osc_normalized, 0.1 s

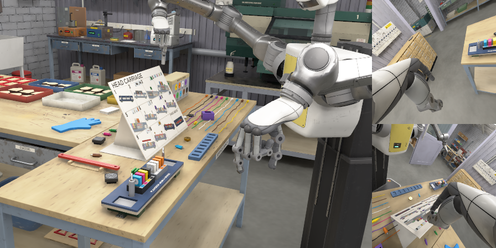R 533 -421 331, 0 1 -100, 1 100 1, 4, tips 16 35 134, 17 60 135, 7 49 68, -11 47 60. L 434 505 231, 0 1 -100, -97 -24 0, 37, tips 13 -14 134, 16 -88 136, 7 -47 80, -11 -43 71. Base. Camera 711 1196 551, -17 -94 -31, -99 16 5

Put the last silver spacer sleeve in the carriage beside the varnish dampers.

[-0.002, 0.009, 0.004, 0.000, 0.000, 0.000, 0.99, 0.000, 0.000, -0.006, 0.000, 0.000, 0.000, 0.000, 0.000, 0.000, 0.000, 0.000, 0.000, -0.002, 0.008, -0.003, 0.000, 0.000, 0.000, 0.28, 0.000, 0.000, 0.000, 0.000, 0.000, 0.000, 0.000, 0.000, 0.000, 0.000, 0.000, 0.000, -0.013, 0.106, -0.027]
